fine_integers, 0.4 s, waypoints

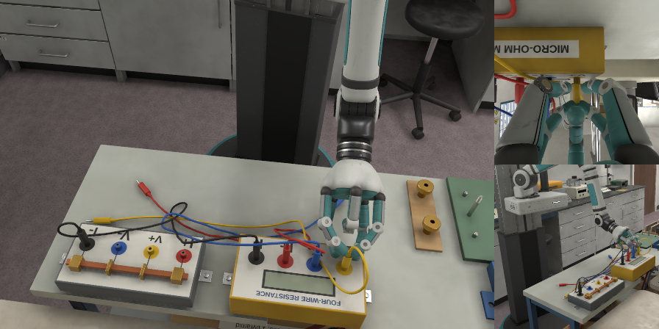R 633 316 101, 86 19 -48, 25 66 71, 24, tips 0 -26 146, 25 -9 147, 1 13 144, 12 -17 93, -12 3 143. Base. Camera 1048 287 739, -63 -22 -75, -34 94 1
63256,31613,10072,7633,20120,7041,2436,0,-2624,14619,2505,-853,14684,71,1316,14357,1208,-1733,9336,-1200,328,14282,0,0,0

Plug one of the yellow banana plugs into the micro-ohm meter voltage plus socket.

63805,31590,11563,7692,20270,6952,2178,0,-2636,14623,2491,-859,14687,-779,-558,13103,1208,-1739,9310,766,451,13004,-10,4,-1
